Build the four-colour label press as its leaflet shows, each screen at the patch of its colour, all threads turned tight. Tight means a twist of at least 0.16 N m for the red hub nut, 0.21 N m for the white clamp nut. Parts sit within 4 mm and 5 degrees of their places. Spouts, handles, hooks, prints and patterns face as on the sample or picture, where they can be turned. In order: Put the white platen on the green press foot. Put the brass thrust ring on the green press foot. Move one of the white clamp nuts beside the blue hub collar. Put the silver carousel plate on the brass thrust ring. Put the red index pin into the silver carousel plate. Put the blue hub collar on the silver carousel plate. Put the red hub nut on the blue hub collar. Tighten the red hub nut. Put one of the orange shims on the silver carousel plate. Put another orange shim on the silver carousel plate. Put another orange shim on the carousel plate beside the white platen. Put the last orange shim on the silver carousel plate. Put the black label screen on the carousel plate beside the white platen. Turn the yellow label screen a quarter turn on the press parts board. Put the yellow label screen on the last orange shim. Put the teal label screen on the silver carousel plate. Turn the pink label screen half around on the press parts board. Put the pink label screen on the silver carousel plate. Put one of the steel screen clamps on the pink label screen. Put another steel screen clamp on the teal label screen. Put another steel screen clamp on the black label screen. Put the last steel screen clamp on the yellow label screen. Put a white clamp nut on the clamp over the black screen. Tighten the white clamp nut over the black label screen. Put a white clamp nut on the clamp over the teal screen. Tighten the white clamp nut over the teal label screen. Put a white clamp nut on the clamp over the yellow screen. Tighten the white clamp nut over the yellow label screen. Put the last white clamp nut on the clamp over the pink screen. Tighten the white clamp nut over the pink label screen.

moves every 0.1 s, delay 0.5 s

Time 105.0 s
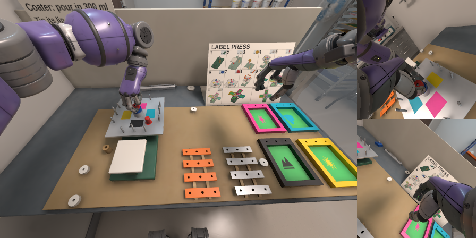C550 R569557330500600500470500595039t515520624i524574625m506573625r490540566e615550258 L458576334500600500525500597018t525469624i524434626m505437624r490458557e429519298 E498550

L499500500500463500500t499504500i500497500m500497500e486502496
L499500500500450500500
L499500500500447500500t491501501i500504500m502499501r500501506
L500500500500461499500t489497501i500508500m502503501r500501509
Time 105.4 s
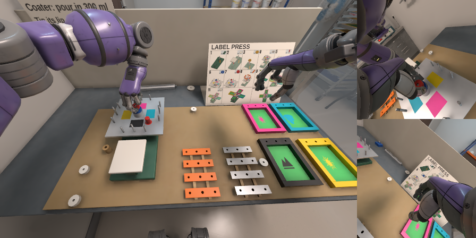C550 R569557330500600500470500595039t515520624i524574625m506573625r490540566e615550258 L458576334500600500525500597022t526470624i524431626m505435624r490459557e429519298 E497550

L500500500500482499500i500508499
L501500500t497495500i500503499
L501500500500501500500t500490497i499508498m499504498r501500500
L501500501500511500500t502478492i498513496m499510496r500500497e510496504
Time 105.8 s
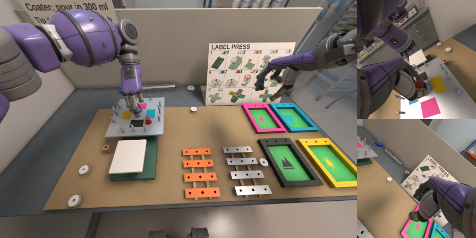C550 R569557330500600500470500595039t515520624i524574625m506573625r490540566e615550258 L457576334500600500473499596029t525474624i524429626m505432625r490459558e424520296 E498550

L501500501500525500500t503468487i497519494m499515494r500500497
L501499500500534500500t503468486i497520493r500500497
L500499500500536500500i497521493m500514494r500500497
L499499500500536500500t496469487m500511495e519495506
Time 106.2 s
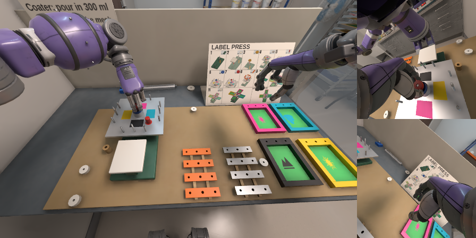C550 R569557330500600500470500595039t515520624i524574625m506573625r490540566e615550258 L457576334500600500449500586024t516473625i524434626m507433626r490460566e416521293 E497550

L499499500500537500500t493471488r500500497
L500499501500526501500t491473489i497519493r500499497
L501499501500512501500t490475490i497518494m501510496
Lt489476491i498519494m502508497r500499498
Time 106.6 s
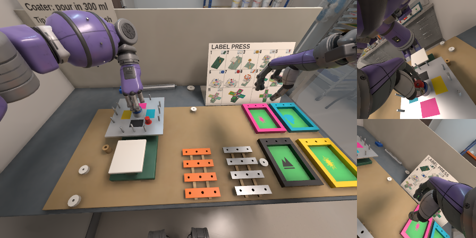C550 R569557330500600500470500595039t515520624i524574625m506573625r490540566e615549258 L458576334501600500482500598020t523470624i524433626m505437625r490460563e422520296 E497550

Lt488477492r500499498
Lt494480493i498517495m501507497
Lt495490497i498508498m500503498r500500501
Lt501500500i499500500m499500500
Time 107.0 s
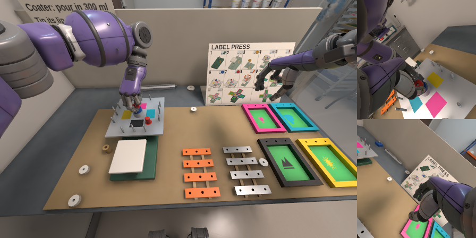C550 R569557330500600500470500595039t515520624i524574625m506573625r490540566e615550258 L457576334500600500524500597018t525469624i524433626m504437624r490459559e429519298 E497550

Lt501501500i500499500m500499500
Lt500501500i500499500m500498500
Lt499502500i500499500m500498500
Lt499504500i499497500m500497500
L499500500t495507500i500494499m501492500r500501503
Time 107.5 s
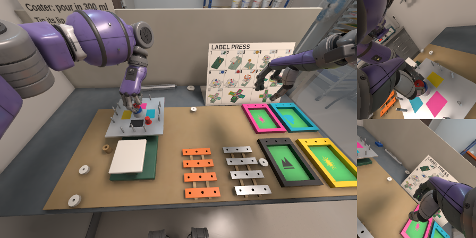C550 R569557330500600500470500595039t515520624i524574625m506573625r490540566e615550258 L458576334500600500525500597020t524469624i524433627m505437625r490458557e429519298 E497550

Lt493506500i500497499m501491500r500501505
Lt493504500m502495500r500501506
Lm501500500
L500493500t497501500r500500503e501491499
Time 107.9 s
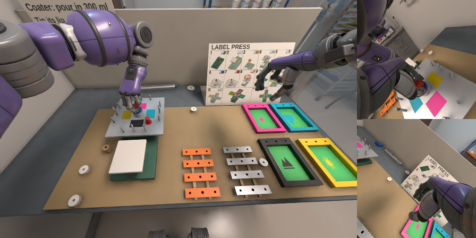C550 R569557330500600500470500595039t515520624i524574625m506573625r490540566e615550258 L458576334500600500525500597025t525472624i524430627m504434625r490458558e429519298 E497550

L500484500i500501499e502483498
L501484500e503482499
Le503485498
L500499500e505489499
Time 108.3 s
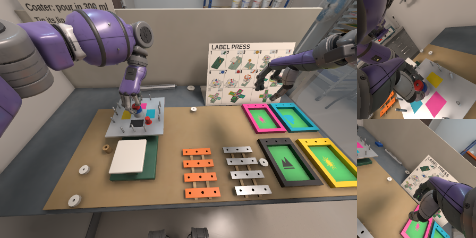C550 R569557330500600500470500595039t515520624i524574625m506573625r490540566e615550258 L457576334500600500525500597037t517478624i523426626m506426625r490460564e429519298 E497550

L502500499500496500500e503490498
L507496496500486500500t500493499i500502500m500503499r500500499e498493497
L514496492500476500500t500499500i500500501m500501500r500500501
L520499488500469500500t500496500i500501500m500502500r501500500
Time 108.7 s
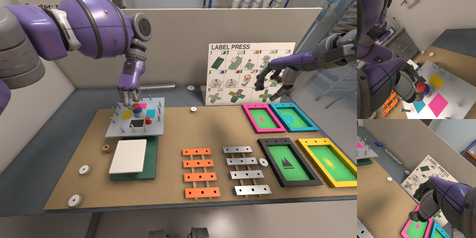C550 R569558330500600500470500595039t515520624i524574625m506573625r490540566e615550258 L458571334500600500525500597037t515479624i523427625m506427625r490460566e430514298 E497550

L524504486500466500500t501486497i500507499m500507499r500500498e484499495
L525505486500464499500t500499500i500502500m500501500r500500499e480498493
L524506486500464499500t499505501m500499501r500500501e475504492
L523507487500464499500t499509502e472506490
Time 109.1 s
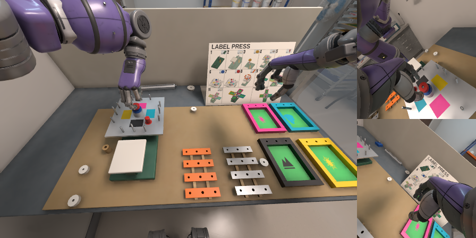C550 R569557330500600500470500595039t515520624i524574625m506573625r490540566e615550258 L460570333500600500512500599032t515476624i523428625m506429625r490460566e431510297 E497550

L522508488500464499500r500500501e472510490
L522508488500463499500
L521509487500464499500
L521508488500464499500
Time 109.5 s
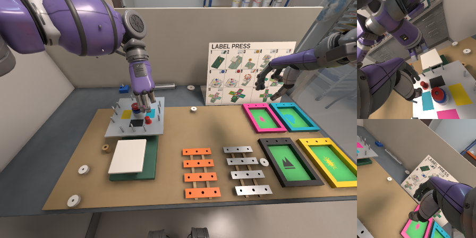C550 R569557330500600500470500595039t515520624i524574625m506573625r490540566e615549258 L470571328500600501463499593023t516470623i523431625m506432624r490460565e425509295 E497550

L521509488500464499500e484489487
L520509489500464499500e491482489
L520509489501464499500
L521510489501463500500e506469493
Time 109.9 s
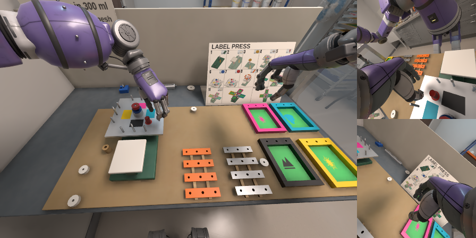C550 R569557330500600500470500595039t515520624i524574625m506573625r490540566e615549258 L479575322499600500421499562032t515477625i523430625m506430625r490460566e414512290 E497550

L518508489501469500500
L512505493500480499500
L507503496500489499500
L505503497500492499500
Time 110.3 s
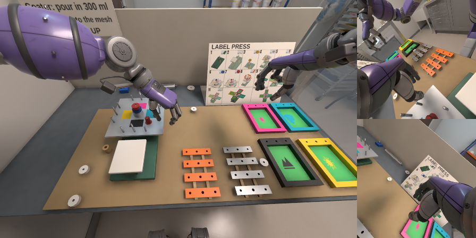C550 R569557330500600500470500595039t515520624i524574625m506573625r490540566e615550258 L488579318500600500401500514032t515477625i523430625m506430625r490460566e407508285 E497550

L504502498500492500500
L504502499501491501500e528475497
L504502498500491500500e528477497
L504504493498493500500e514491500
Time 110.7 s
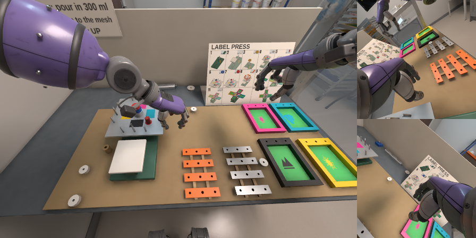C550 R569557330500600500470500595039t515520624i524574625m506573625r490540566e615550258 L494582314500600500403500476032t515477625i523430625m506430625r490460566e413494284 E497550

L504503494499492500500e495507503
L508505496500486500500e475532510
L513506496501477500500e473547516
L516509494501471500500e487546519
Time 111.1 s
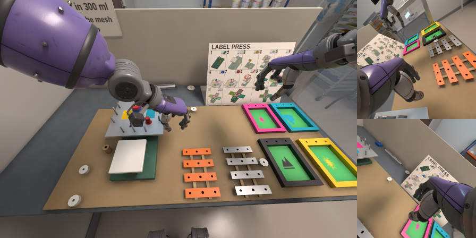C550 R569557330500600500470500595039t515520624i524574625m506573625r490540566e615550258 L496583313500600501407500464032t515477625i523430625m506430625r490460566e423484283 E498550

L519510492501467500500e511539522
L521512489501465499500e530530523
L522514489501464499500e543526523
L522517488500463500500e549536523
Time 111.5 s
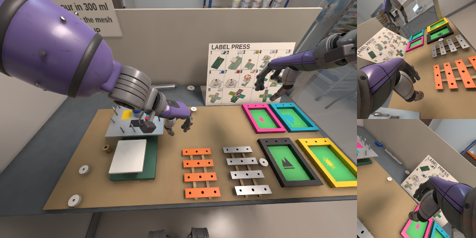C550 R569557330500600500470500595039t515520624i524574625m506573625r490540566e615550258 L499585311500600499414499449032t515477625i523430625m506430625r490460566e423487285 E497550

L520518489500465500500e550539517
L516520490500468500500e547533511
L511517493500476501500
L506512496501483501500
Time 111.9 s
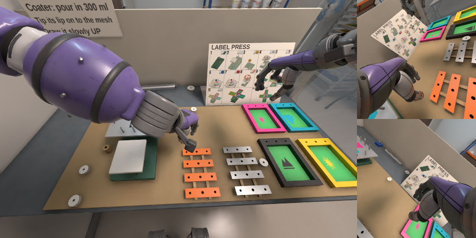C550 R569557330500600500470500595039t515520624i524574625m506573625r490540566e615549258 L507589307500600500447500415032t515477625i523430625m506430625r490460566e425504293 E497550

L502506499501492500500
hold
hold
hold
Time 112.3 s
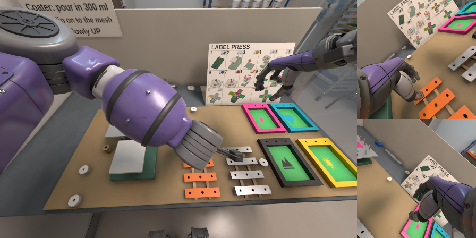C550 R569557330500600500470500595039t515520624i524574625m506573625r490540566e615550258 L515597302501600500493500400032t515477625i523430625m506430625r490460566e445518301 E498550

L499508500499500501500
L499515500
L500515500
L500512500t500496500i500503500m500503500
L500510500t500494500i500505500m500505500
